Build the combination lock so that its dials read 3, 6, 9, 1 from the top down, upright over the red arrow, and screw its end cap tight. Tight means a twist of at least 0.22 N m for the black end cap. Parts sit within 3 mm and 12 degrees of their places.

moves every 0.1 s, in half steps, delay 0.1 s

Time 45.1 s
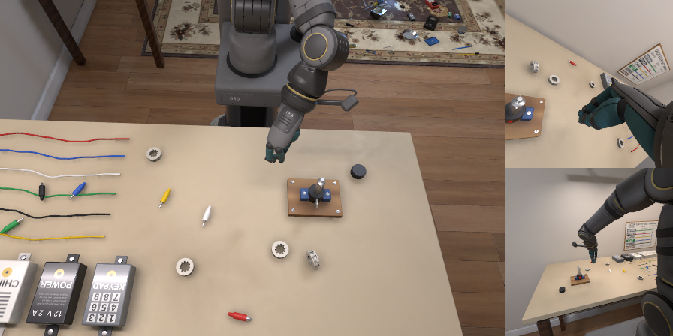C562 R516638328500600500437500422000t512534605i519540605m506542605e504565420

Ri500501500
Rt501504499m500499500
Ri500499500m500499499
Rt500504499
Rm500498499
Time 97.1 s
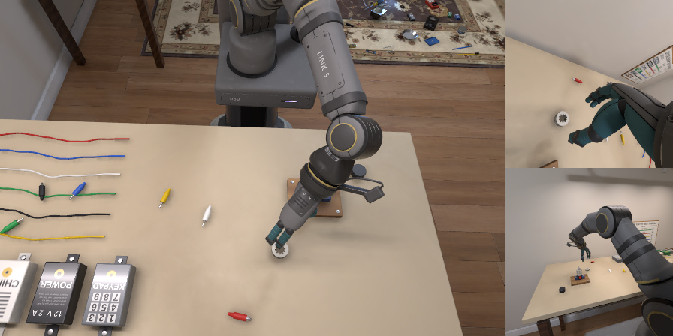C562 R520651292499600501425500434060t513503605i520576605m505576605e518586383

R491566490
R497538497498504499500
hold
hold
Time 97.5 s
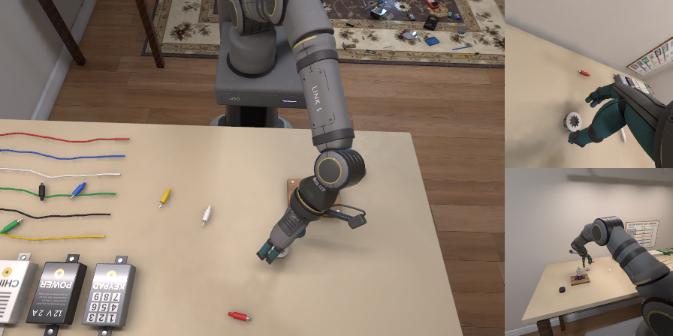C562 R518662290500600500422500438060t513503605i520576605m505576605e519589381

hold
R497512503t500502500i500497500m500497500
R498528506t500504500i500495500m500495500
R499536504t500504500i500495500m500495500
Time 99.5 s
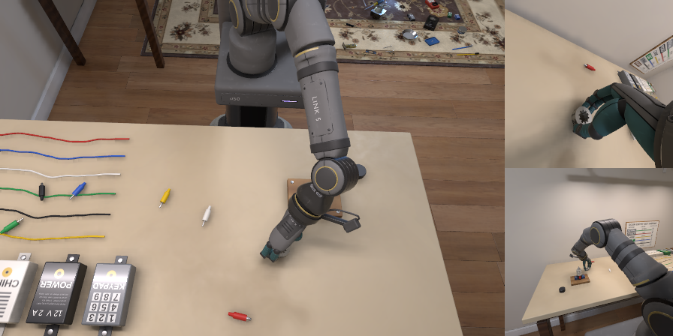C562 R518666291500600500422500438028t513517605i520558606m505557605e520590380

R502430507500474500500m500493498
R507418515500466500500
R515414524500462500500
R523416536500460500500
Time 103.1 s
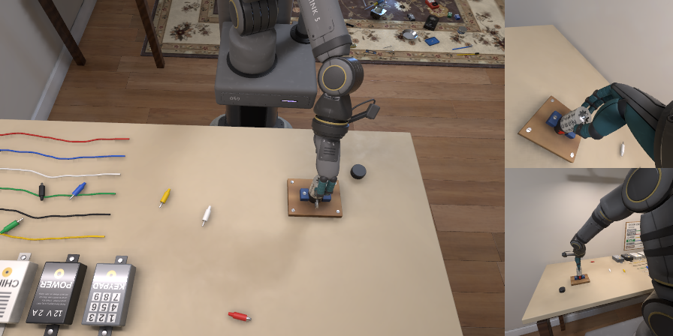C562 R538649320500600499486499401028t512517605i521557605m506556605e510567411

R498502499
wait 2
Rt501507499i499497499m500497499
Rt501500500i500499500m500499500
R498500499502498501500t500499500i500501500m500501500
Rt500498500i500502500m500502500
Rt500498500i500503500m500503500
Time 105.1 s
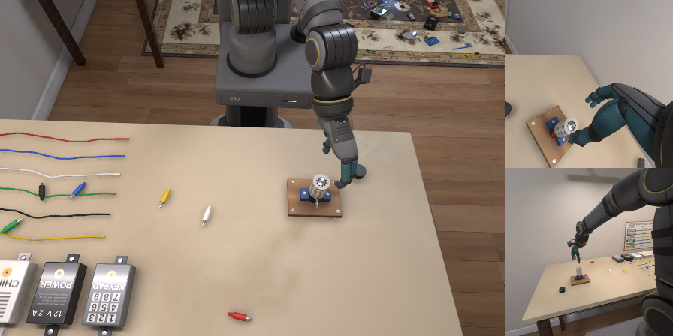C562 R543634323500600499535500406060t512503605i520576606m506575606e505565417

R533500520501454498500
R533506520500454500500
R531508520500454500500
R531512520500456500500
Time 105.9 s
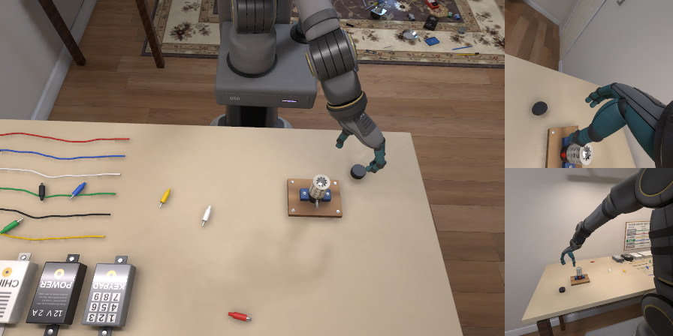C562 R555637330500600499580500440060t512503605i520576606m506575606e505566413

R528520516500456500500
R526524516500456500500
R526526516500456500500
R522528514501454498500
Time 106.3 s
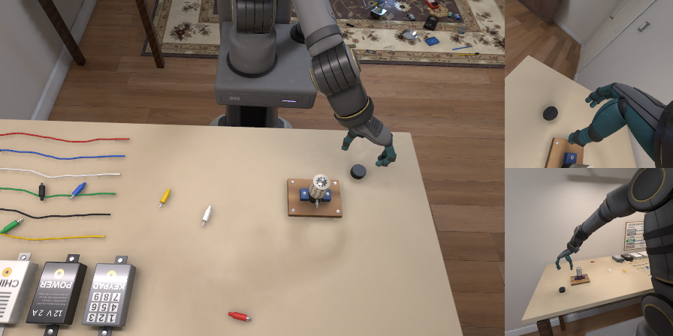C562 R560641333500600499593500464060t512503605i520576606m506575606e506568408

R521530514500454500500
R517532512500456500500
R517534512500456500500
R514534509500456500500
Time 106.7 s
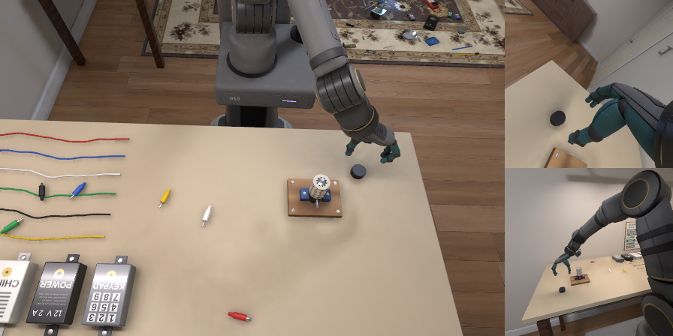C562 R564647336500600499600500492060t512503605i520576606m506575606e506571401

R513536507502454501500
R511538506502456501500
R509538505500456500500
R505538504501458498500
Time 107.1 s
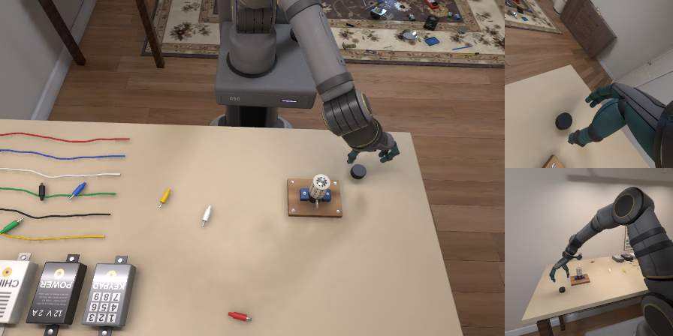C562 R566654337500600500598500520060t512503605i520576606m506575606e507576392

R503536503501462498500
R501534503500472500500
R499530502500484500500
R500520500
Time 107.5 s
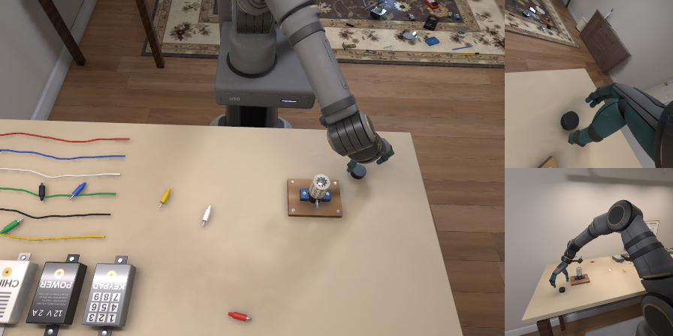C562 R567660338500600500592500539060t512503605i520576606m506575606e508581386

R500510500500498500500
hold
hold
hold
R497512501t500502500i500496500m500495500
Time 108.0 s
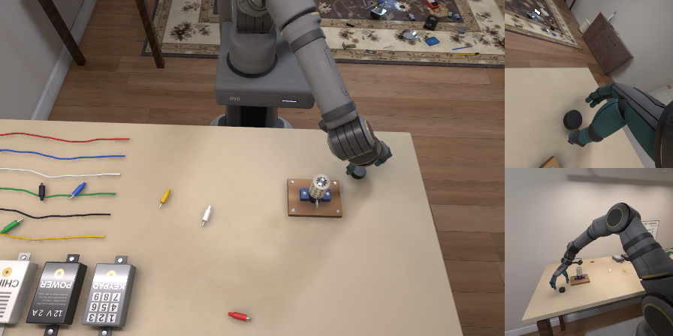C562 R567662338500600500592500540060t512503605i520576606m506575606e508582385

R495526502
R495538502
R497536501t500502500i500496500m500495500
R497524501t500502500i500496500m500495500
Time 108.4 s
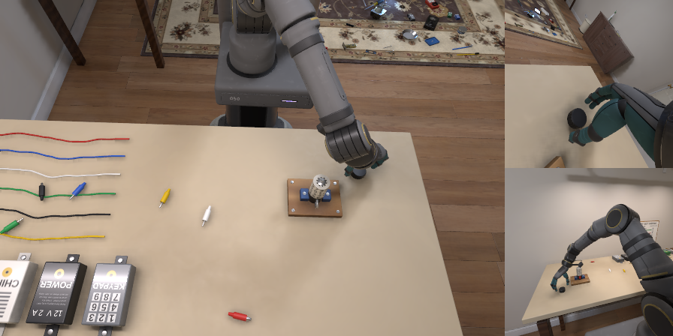C562 R567667338500600500592500540054t512504605i520572606m506571606e508583383

Rt500502500i500496500m500494500
Rt500502500i500496500m500494500
Rt500503500i500495500m500494500
Ri500495500m500494500
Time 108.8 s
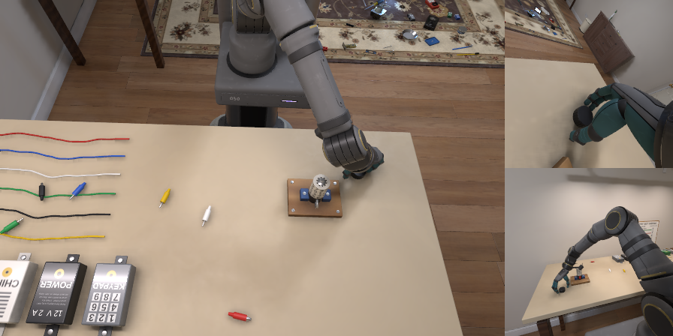C562 R566669338500600500592500540047t512506605i520567606m506564606e508584383

Rt500503500i500495500m500494500
Rt500503500i500494500m500499500
Rt500503500i500494500
Rt500504500i500494500
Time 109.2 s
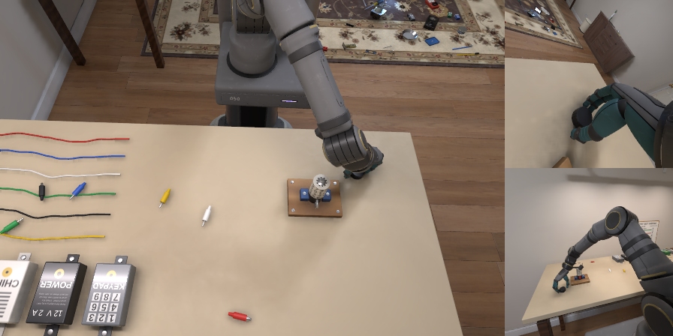C562 R566669338500600500592500540038t512510605i520561606m506559606e508584383

Rt500505500i500494500
Rt500506500i500494500
Rt500506499i500493499m500500499
Rt500503499i500497499m500497499
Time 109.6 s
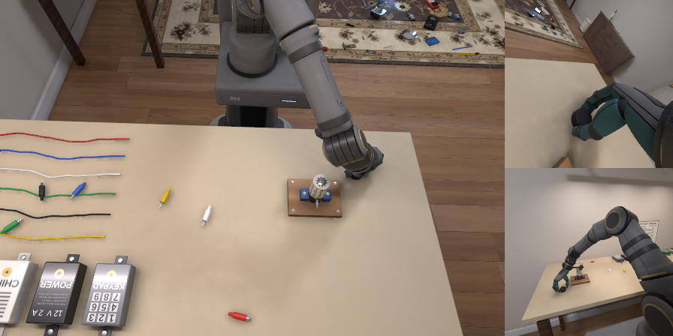C562 R566669338500600500592500540032t512514605i520556606m506560606e508584383

R500496500t501508499i499496499m500495499
R500480500t502513498i499494498m499494498
R498456499500496500500t502514498i499493498m499495499
R492426497500486500500t502514497i499491497m500494498
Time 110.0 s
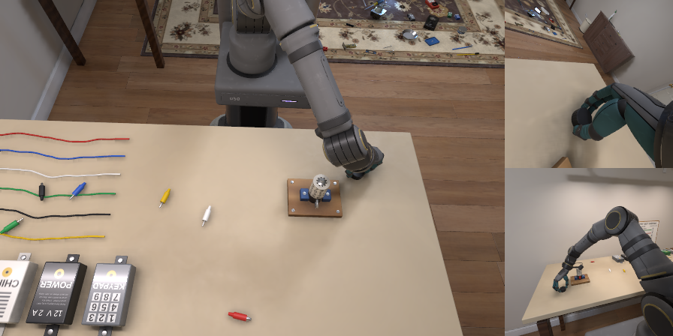C562 R567667338500600500592500540028t512516605i520555606m505557605e508583384

R484400490500474500500
R469388480500466500500
R451390470500464500500i498491498
R429408456500462500500
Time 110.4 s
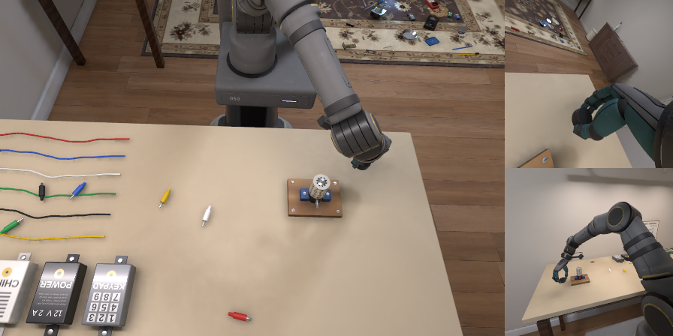C562 R563650336500600499584500554027t512516604i521555605m506556605e507581385

R411428445502462501500
R402454440502464501500
R404474441502468501500
R422490451500474500500
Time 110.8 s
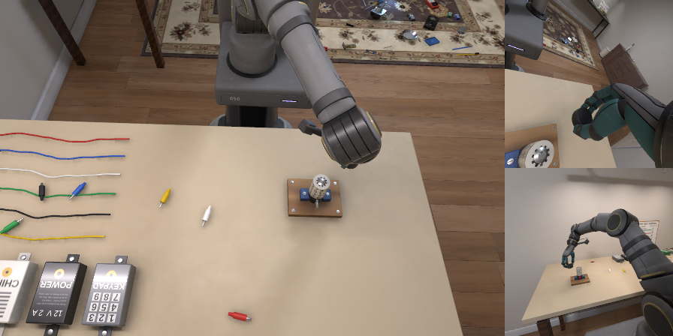C562 R548637326500600500570500571027t512516604i520555606m506556605e505589378

R442498465500480500500
R466500482
hold
hold
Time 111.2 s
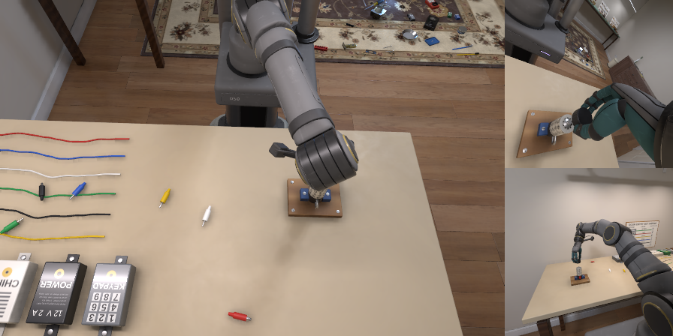C562 R539637321501600500562500579027t512516604i520555606m506556605e505596373

hold
hold
R500510500501500498500
R501522503504500495500
R501532503505500491500
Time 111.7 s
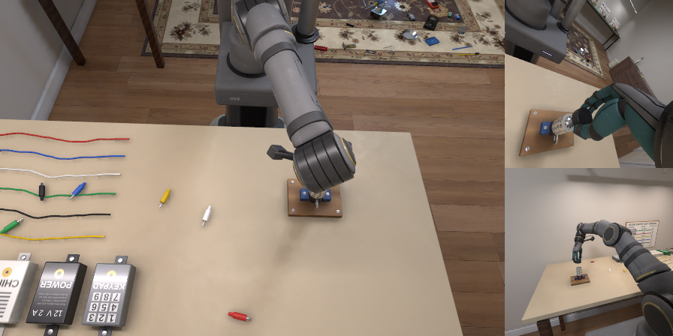C562 R539639321501600501562499579027t512516604i520555606m506556605e505596373

R501532504506500489500
R499528502
R499522502
R500516500
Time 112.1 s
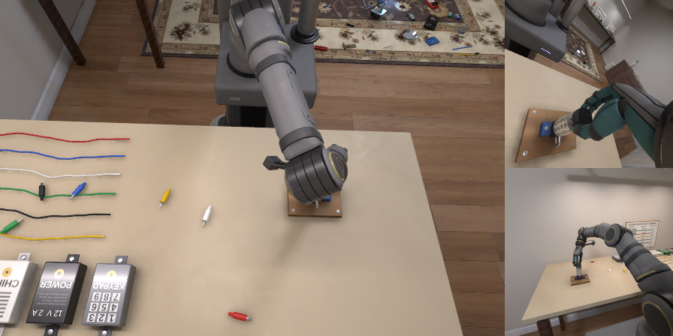C562 R539644321506600503562494579027t512516604i520555606m506556605e503597373

R500512500500502500500
R500506500500518500500
R500502500500538500500
R501502498500566500500
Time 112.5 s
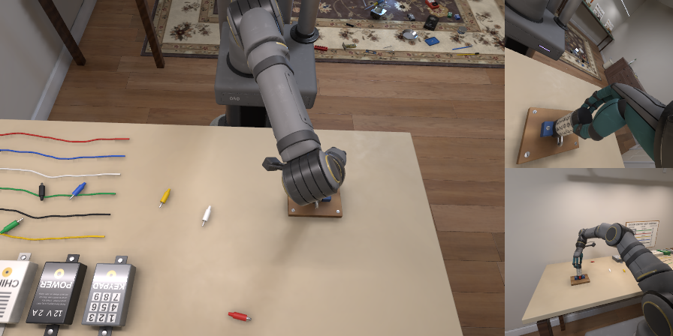C562 R539645321506600503569494572027t513516604i520554606m506556604e501594374

R501500498500588500500
R501500498500606500500
R501500496501616498500
R499500496501622498500
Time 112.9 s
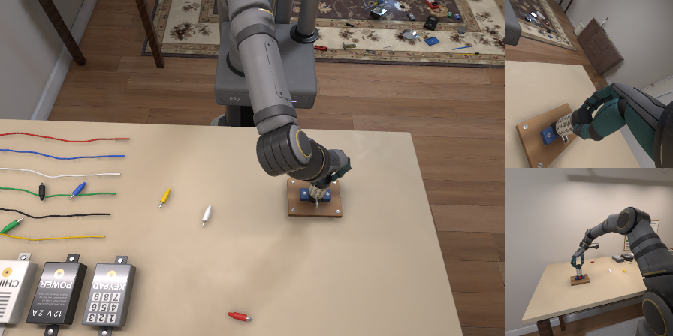C562 R539645321507600499598494520027t512516604i520554606m506555604e496580387

R499500496500624500500
R497500497500622500500
R497502497500620500500t502514498m499497499
R497502497500610500500
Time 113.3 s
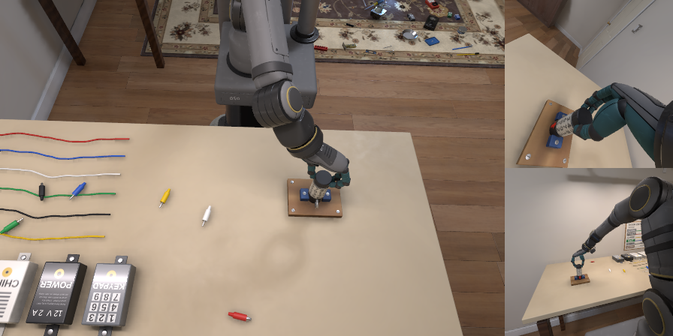C562 R539645320504600495584494446026t512516604i520554606m506555604e500569404

R494502498499598502500
R496502499499586502500
R497502497497576501500
R499502497498570499500t502511498i498489497m500495499e537498522
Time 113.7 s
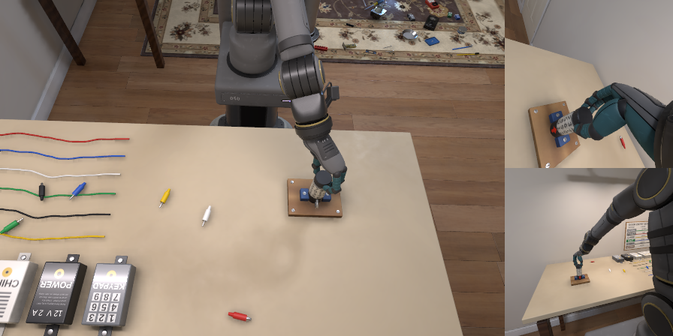C562 R539645320501600494541494409026t512517604i520555606m505556605e505566413

R497502497500566500500
R497502497499568502500
R494502498501584503500
R494502498499602504500e562514486
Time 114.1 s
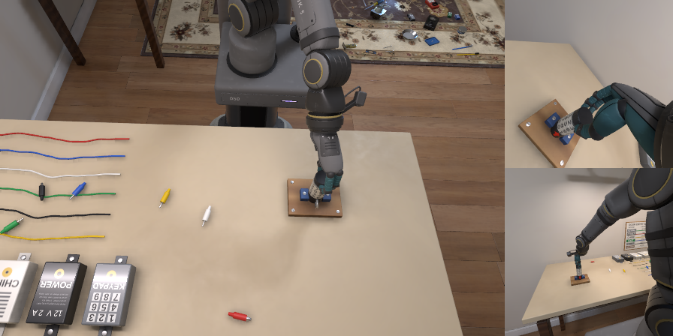C562 R539645320499600494499494400026t512517604i520555606m505556605e511566415

R494500498499618504500
R494500498498624506500
R494500498501624504500
R496500501501624504500
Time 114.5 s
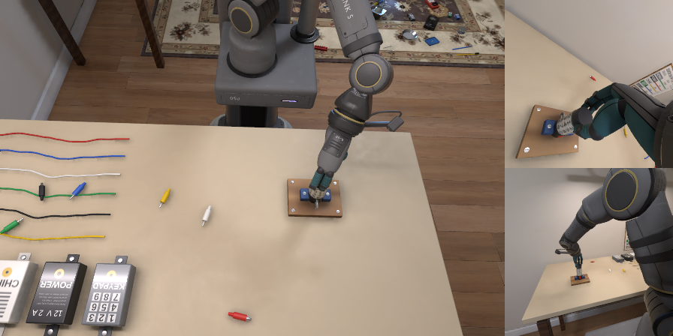C562 R538645320496600496432494427026t512516604i520554606m505555605e525572409

R496500501501624503500
R497500503501622503500
R499500504502618501500
R499500504502612501500
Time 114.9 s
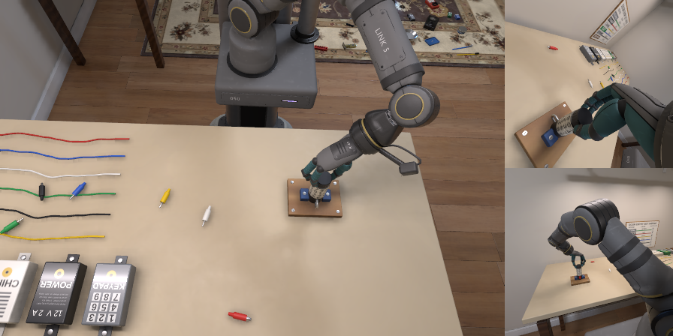C562 R538646320494600500401494486026t512516604i520554606m505555605e535582399

R499500502502598501500
R499500502504578501500
R499500502504550501500
Rt504513498i499491497
